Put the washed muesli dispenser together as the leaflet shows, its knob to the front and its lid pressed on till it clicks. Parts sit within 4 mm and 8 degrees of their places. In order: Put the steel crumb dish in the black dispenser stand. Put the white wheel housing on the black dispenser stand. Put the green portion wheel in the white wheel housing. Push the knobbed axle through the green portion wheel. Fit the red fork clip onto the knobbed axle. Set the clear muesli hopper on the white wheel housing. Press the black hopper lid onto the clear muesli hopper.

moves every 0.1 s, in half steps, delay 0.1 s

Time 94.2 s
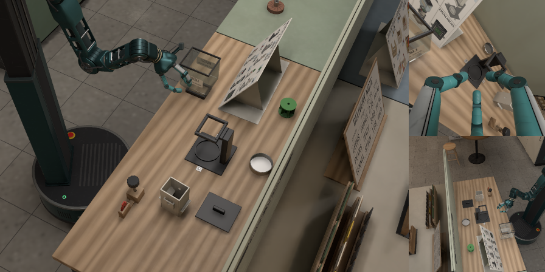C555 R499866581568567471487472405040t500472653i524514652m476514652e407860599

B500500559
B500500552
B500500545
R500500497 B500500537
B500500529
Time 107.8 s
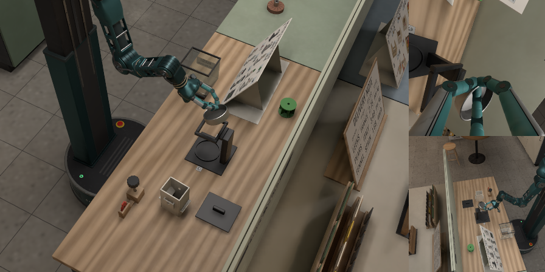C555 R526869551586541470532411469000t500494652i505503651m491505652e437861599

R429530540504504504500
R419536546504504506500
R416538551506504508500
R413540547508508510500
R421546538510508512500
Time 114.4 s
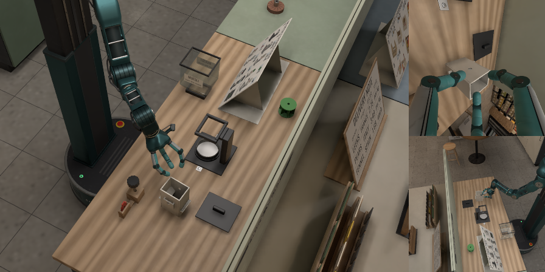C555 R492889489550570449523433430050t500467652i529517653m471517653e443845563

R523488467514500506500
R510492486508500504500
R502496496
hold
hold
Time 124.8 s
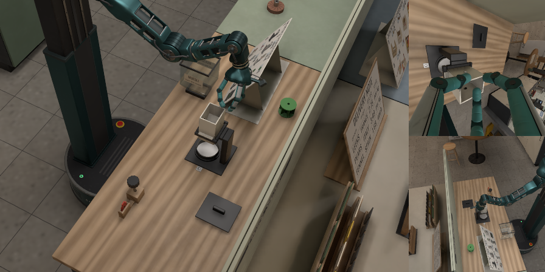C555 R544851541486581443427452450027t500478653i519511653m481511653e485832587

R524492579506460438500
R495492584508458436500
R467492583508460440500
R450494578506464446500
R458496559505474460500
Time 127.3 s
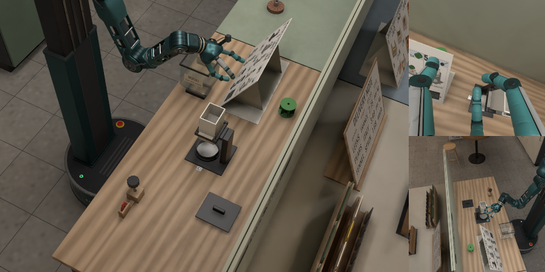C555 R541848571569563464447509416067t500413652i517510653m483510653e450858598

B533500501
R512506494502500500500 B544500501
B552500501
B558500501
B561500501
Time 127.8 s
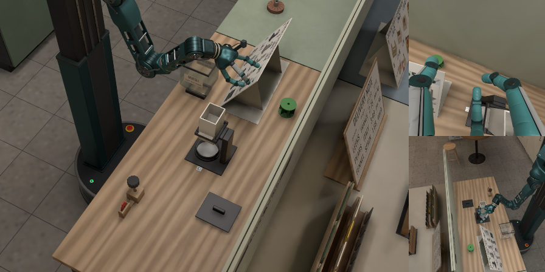C555 R562848562569563464447510416068t500413652i517510653m483510653e472858587

B561500501
B557500502
B550500502
B540500501
R494496504 B528500500
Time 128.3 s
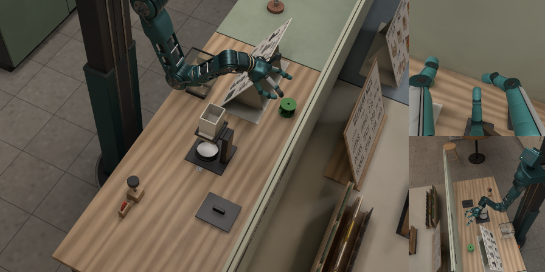C555 R590848549569563465448510415068t500413652i517510653m483510653e499858575

B515500500
hold
hold
hold
hold
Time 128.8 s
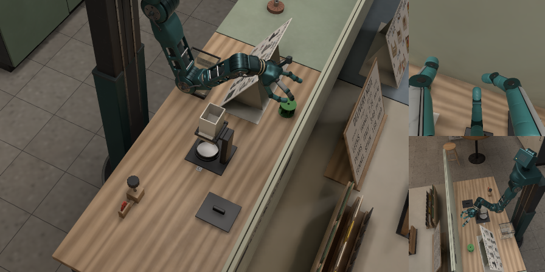C555 R594847547569563465448510415068t500413652i517510653m483510653e502858574

hold
R510514504504500502500
R514528512510500504500
R525548521516498506500
R535564527522498505500
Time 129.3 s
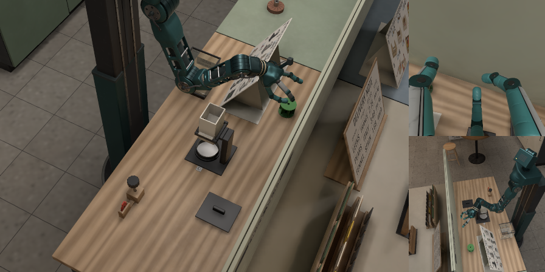C555 R597852549568566468448513416068t500413652i517510653m483510653e502858574

R541578531526498507500
R541584533528498509500
R533586535530498509500
R525586539532498507500
R517586544530498507500
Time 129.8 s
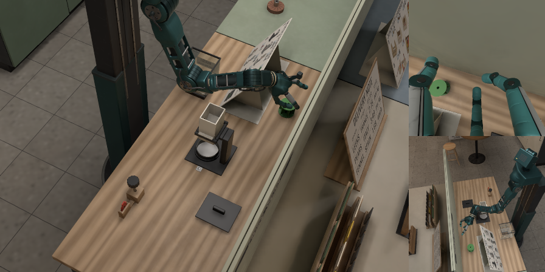C555 R606872557563577485447528420068t500413652i517510653m483510653e504858575

R511586546530498509500
R503586546532498509500
R497586546534498509500
R487586548536496511500
R477582549536496511500
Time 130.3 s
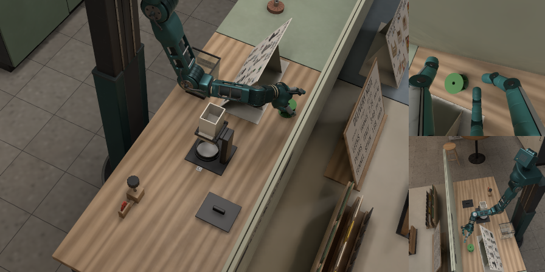C555 R608897571556582511445547431068t500413652i517510653m483510653e504858576

R471576545534498511500
R469570541532498509500
R477552531526498507500
R484534520516500506500
R494516510508500502500
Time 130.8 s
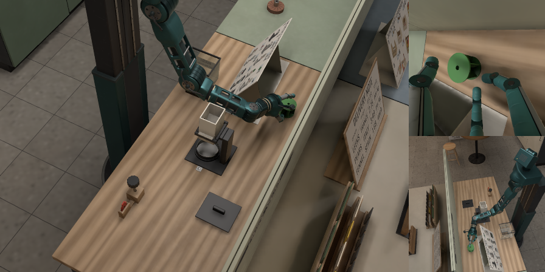C555 R601917584547579539441561447068t500413652i517510653m483510653e506857574

R498504504
hold
hold
hold
R508504508
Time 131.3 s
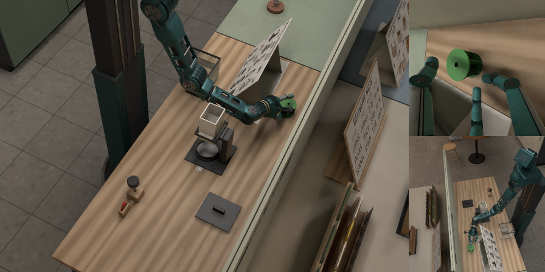C555 R600918585547579541441562448068t500413652i517510653m483510653e507857574

R514508516
R518508520500498502500
R520508520
R520508518
R516508516
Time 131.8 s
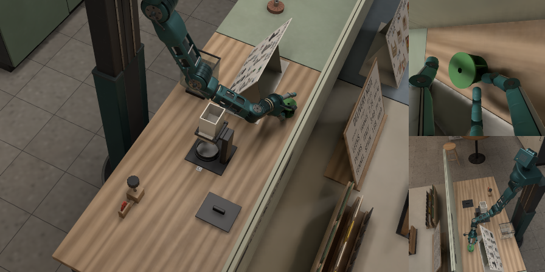C555 R604920589545579541441561448068t500413652i517510653m483510653e512854574

R510504510
hold
hold
hold
Ri489494499m511493499
hold
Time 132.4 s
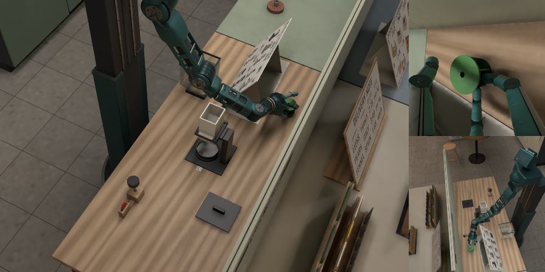C555 R606921591546579541441561448067t500413652i517510653m483510653e515853574

Ri490494498m510494498
hold
Ri495497498m505497498
Ri492495497m507496496
Ri490494496m510494495
Ri488493494m511493493
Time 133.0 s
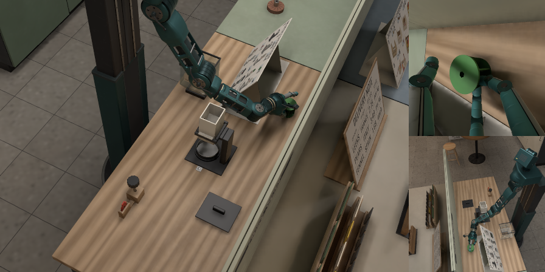C555 R606921591546579541441561448053t500413652i508504653m492505653e515853574

Ri487492493m513492492
Ri486492491m515491490
hold
hold
R500482500
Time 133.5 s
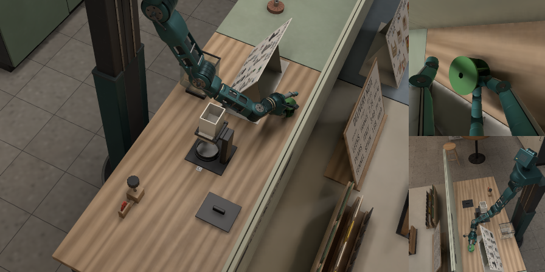C555 R606921591546579541441561448052t500413652i507504653m493504652e515853574

R500466500
R500454498498500500500
R498446492496500498500
R500432480492500498500
R499420468486500498500
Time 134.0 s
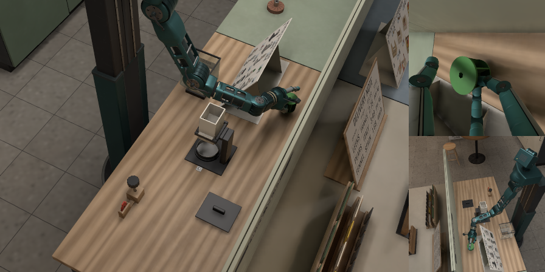C555 R606910589546580539441560446052t500413652i507504653m493504652e509856576

R497410460482500498500
R497404458482500498500
R499402458482502496500
R499402456480502496500
R495404456478500499500
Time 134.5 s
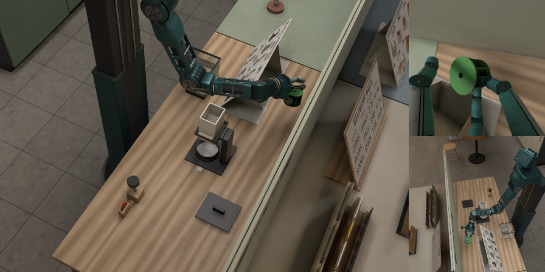C555 R605882577548585523442550436052t500413652i507504653m493504652e507857575

R491406454476500497500
R479414448470502497500
R467422443462502497500
R451438439454502495500
R438454435448502493500
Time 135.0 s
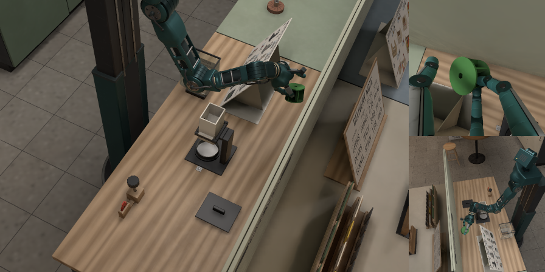C555 R598859561552585494442530424052t500413652i507504653m493504652e509855572

R427472438442502493500
R421486440440502493500
R417498440440502493500
R415506438438502493500
R415506440442502495500
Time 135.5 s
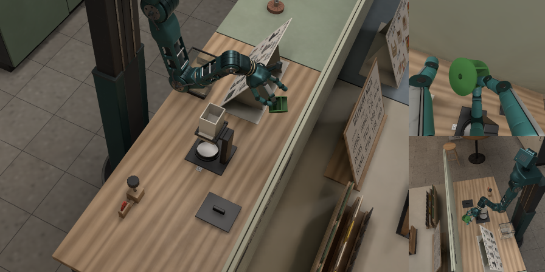C555 R579855544557568454441494419052t500413652i507504653m493504652e496860576

R415504440448502495500
R417502438456502495500
R417498438464502497500
R421494440472502497500
R427494444480502498500
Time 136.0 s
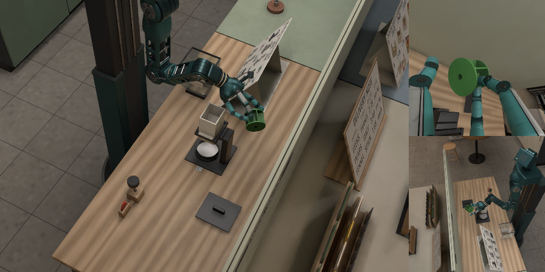C555 R553854525559539429439463430052t500413652i507504653m493504652e470863591

R445494455488502498500
R465496471492502498500
R484500486
R496500496
R500500500
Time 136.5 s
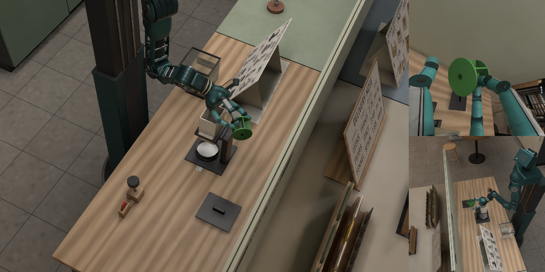C555 R545853517558533426438459433052t500413652i507504653m493504652e470863595

hold
B500500501
B500500511
B500500528
B500500545
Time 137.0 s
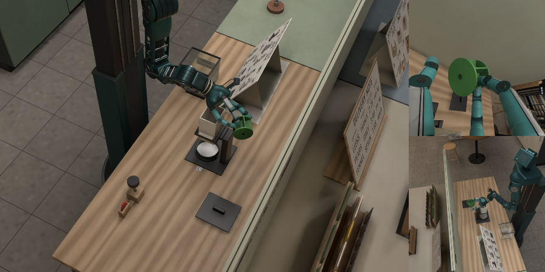C555 R546853519560533427440459432052t500413652i507504653m493504652e470863595

R502500504 B500500555
B500500558
B500500552
B500500539
B500500521
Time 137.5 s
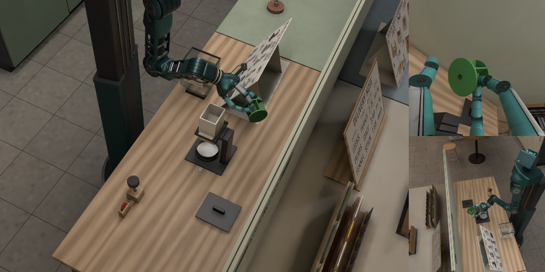C555 R560853540574533441455459421052t500413652i507504653m493504652e469863598

R498500498 B498500508
R499500496 B491500508
B482500518
R495496503 B474499529
B466499538
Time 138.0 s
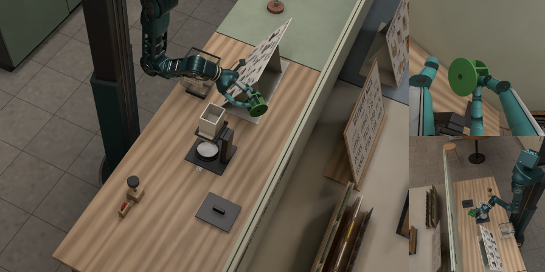C555 R557854547577534446460459418052t500413652i507504653m493504652e463863600

B458498545
B451498553
B445497560
B440497565
R496498500 B437496569
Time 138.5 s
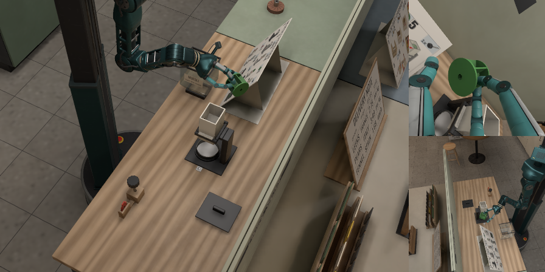C555 R540853570586533461476459412052t500413652i507504653m493504652e441863603

B434496573
B431495575
B431495575
B432495574
B434495571
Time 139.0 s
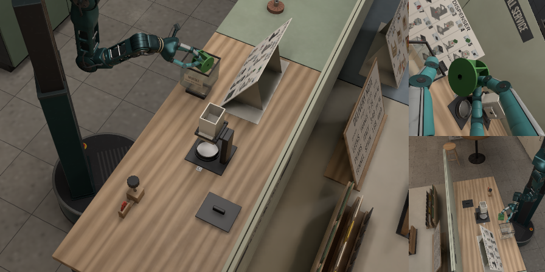C555 R502853599594533489504459409052t500413652i507504653m493504652e395863599

B436495569
B439496564
B444497559
B451497553
B457497547
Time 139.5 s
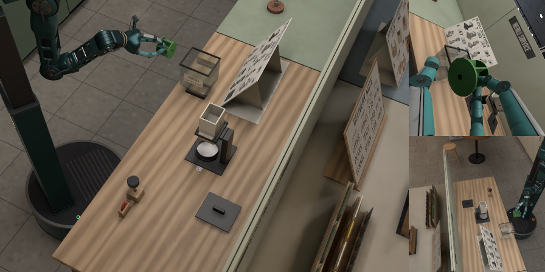C555 R468853612594533513526459413052t500413652i507504653m493504652e364863586

B464498538
R505502501 B472498528
B481499519
B490499510
R505502502
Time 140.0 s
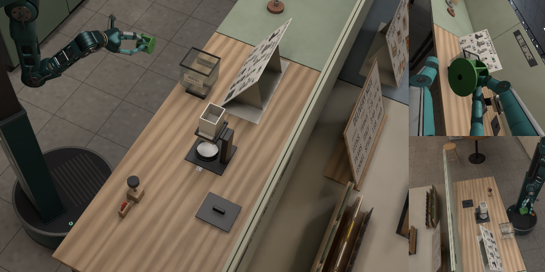C555 R453853614592533522535459416052t500413652i507504653m493504652e353863579

R505502502
hold
hold
hold
hold
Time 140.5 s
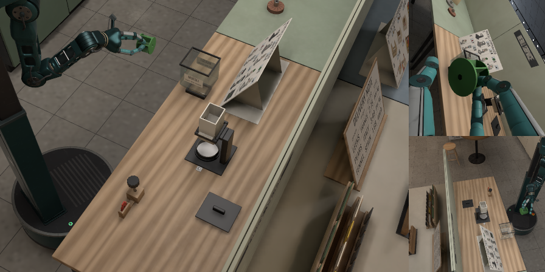C555 R454853614592533522535459416052t500413652i507504653m493504652e352863579

hold
hold
B500500500 E499500
E487500
E463500
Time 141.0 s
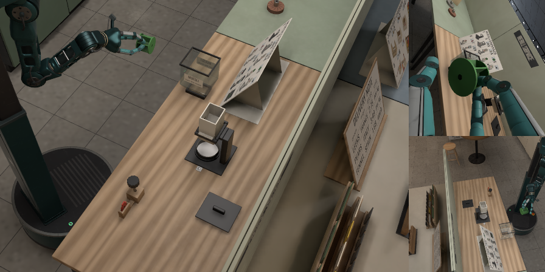C555 R453853615592533522535459416052t500413652i507504653m493504652e352863579

E431500
E400500
E374500
E356500
E349500
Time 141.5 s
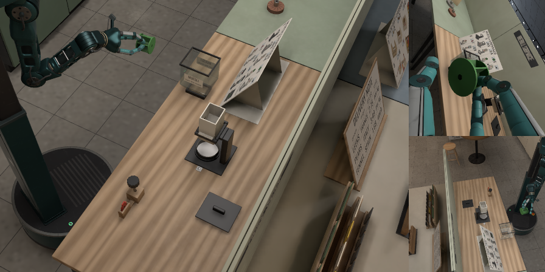C555 R453853615592533522535459416052t500413652i507504653m493504652e352863579

E352500
E365500
E388500
E419500
E453500
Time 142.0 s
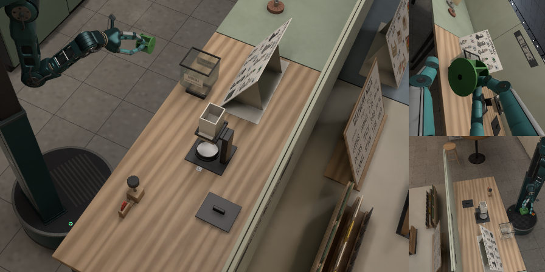C555 R453853614592533522535459416052t500413652i507504653m493504652e352863579

hold
hold
hold
hold
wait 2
R510498490495502497500
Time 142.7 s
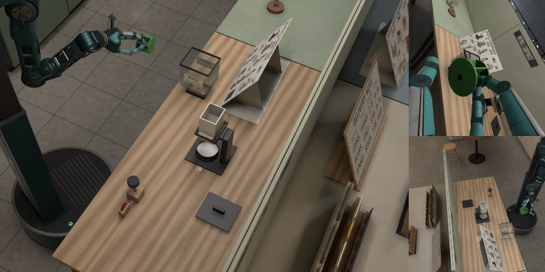C555 R453853614592533522535459416052t500413652i507504653m493504652e352863579

R523496475491506496500
R538494457484510493500
R552490444478512490500
R562488434474512491500
R565488429472512492500
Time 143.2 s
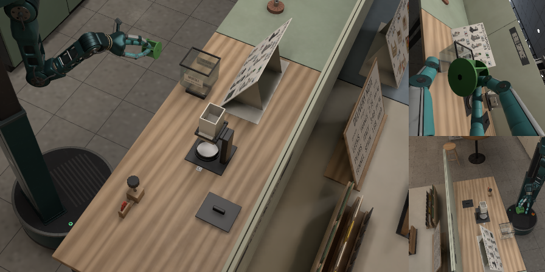C555 R463851604595529511526445421052t500413652i507504653m493504652e362864580

R567488429470514494500
R567488429471514496500
R567488429471512500500
R567488429472512502500
R567488429472512504500
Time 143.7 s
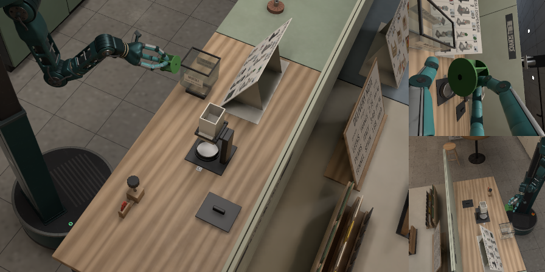C555 R482848583596526492516424436052t500413652i507504653m493504652e381861579

R567486429473510506500
R567486427473508510500
R565486427476508513500
R567486427477510515500
R567488429477508519500
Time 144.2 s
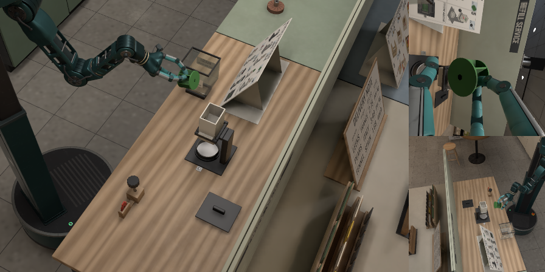C555 R499845565593530479517413454052t500413652i507504653m493504652e398855575

R567490429479506525500
R567494429482506530500
R566500433483504538500
R559504439486502542500
R540504457491502537500
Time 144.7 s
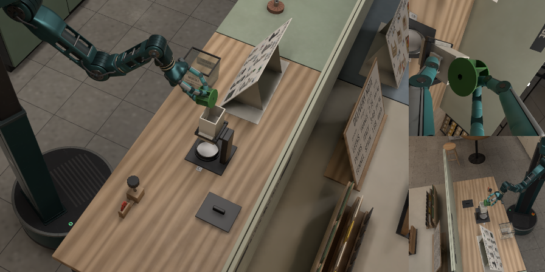C555 R519844543580550466542414471052t500413652i507504653m493504652e427832567

R523502475497502527500
R508500490499500515500
hold
hold
hold
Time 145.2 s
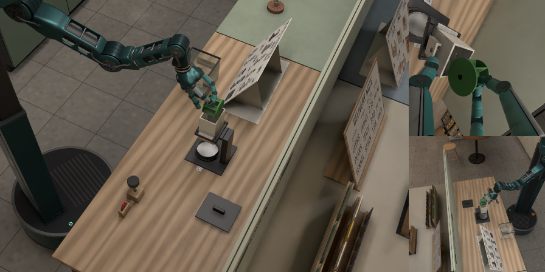C555 R523845538570562465556421473052t500413652i507504653m493504652e433823566

hold
R502506500504502499500
R502512500507502496500
R502516500505500497500
R500520500
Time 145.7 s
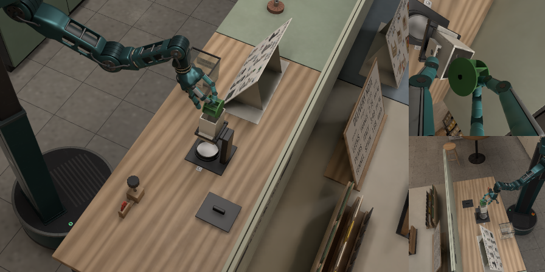C555 R523847538571562466554421470052t500413652i507504653m493504652e433824565

R498526500
R500532500
R500540502
R498544502
R498544500
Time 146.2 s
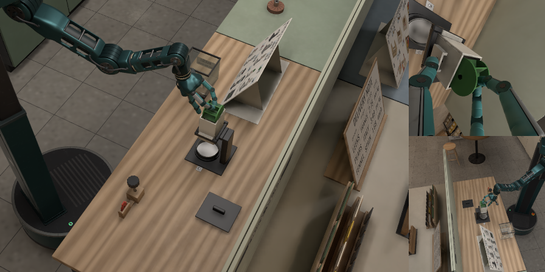C555 R524856538571562466554422470052t500413652i507504653m493504652e430827566

R500542500
R498538500
R498532500
R500524500
R500518500
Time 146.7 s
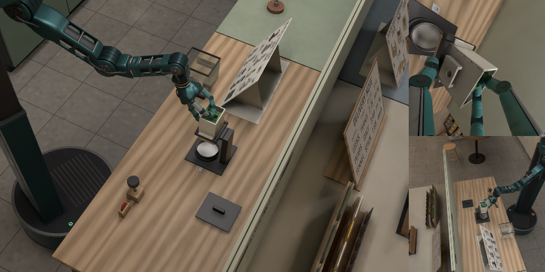C555 R523866538571562466554421470052t500413652i507504653m493504652e429829566

hold
R498502500
hold
hold
Ri506504500m494504500
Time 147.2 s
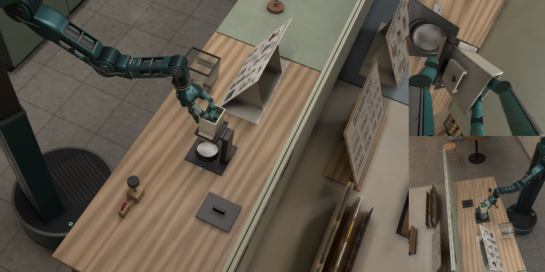C555 R523868538571562466554421470052t500413652i507504653m493504652e428830566

Ri509505500m491505500
Ri509505500
Ri507504500m492505500
Ri501501500m499500500
Ri500500501m501499501
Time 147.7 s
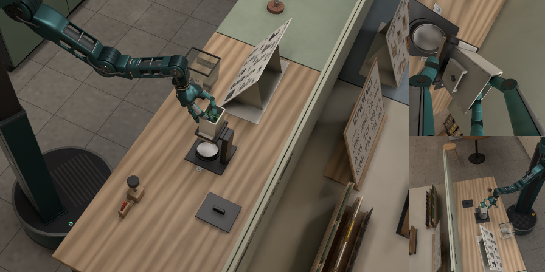C555 R523868538571562466554421470063t500413652i513508651m486508651e428830566

Ri498499503m504498502
Ri494497502m508496501
Ri495497501m503498501
Ri498499499m500500499
Ri502501498
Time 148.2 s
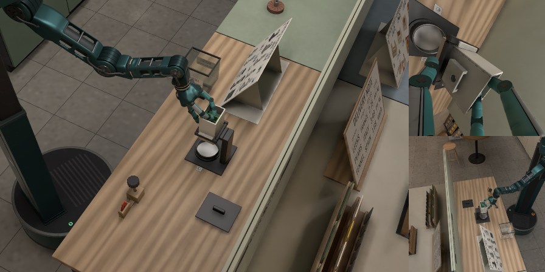C555 R523868538571562466554421470056t500413652i509505654m490506653e428830566

Ri506503499
R500496500i503502499
R500484500i501501500
R500470500
R500452500
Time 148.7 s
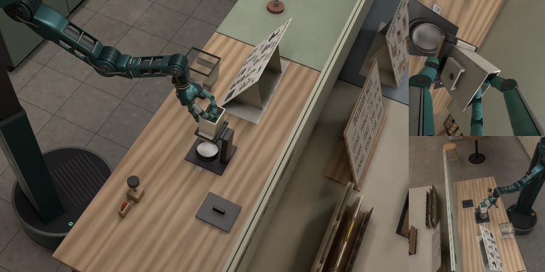C555 R523865538571562466554421470060t500413652i513507652m488507652e429829566

R500442500
R500446500
R500462500
R500480500
R502492500
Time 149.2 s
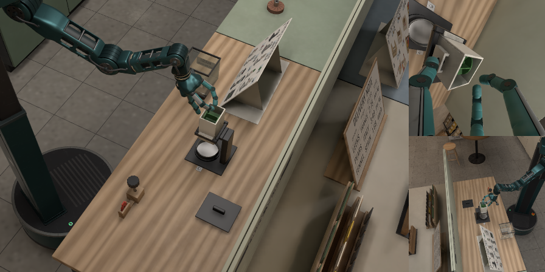C555 R523854538571562466554421470060t500413652i512507652m488507652e431826565

hold
hold
hold
R484506503502506491500t500524503i528516500m471516500
R467512507507512482500t500538501
R441518512515522474500
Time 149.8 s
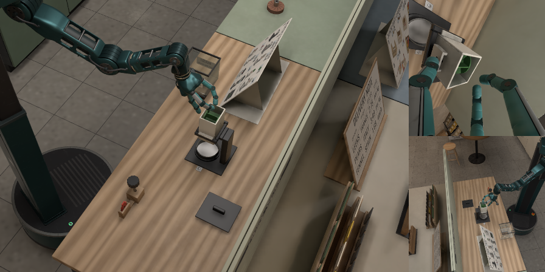C555 R521854538573559465550420468068t500424655i522513653m478513653e427832566

R421524512522530469500t500521497
R410532498527538472500
R410536478534544479500
R421540455536548486500
R434542438537550492500
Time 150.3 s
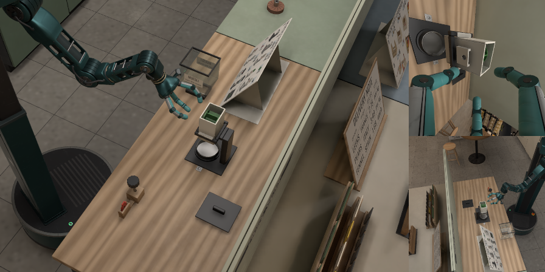C555 R499862536571553454515424436076t500454652i540523653m460523652e404851567

R441540431538550496500
R440540429538550498500
R438538429538552498500
R438538429538554498500
R440538429541556500500
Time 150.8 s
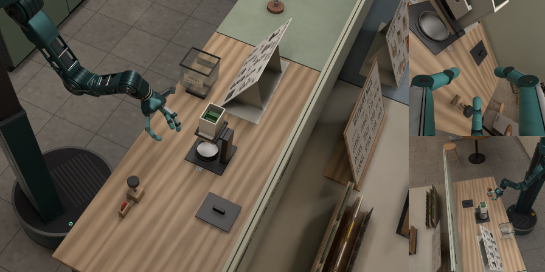C555 R483872519550568446479449416076t500454652i540523653m460523652e398853562

R440538427543556501500
R440538427545556501500
R442538426546556503500
R443536430546556505500
R445534432548554506500
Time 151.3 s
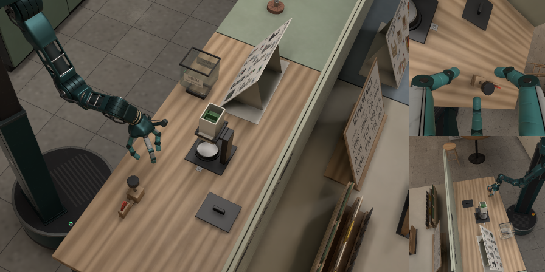C555 R466883499523589460435483426076t500454652i540523653m460523652e395851551

R451530441547548509500
R461524449543540509500
R472518465535528509500
R483510479524518507500
R492504491511508506500
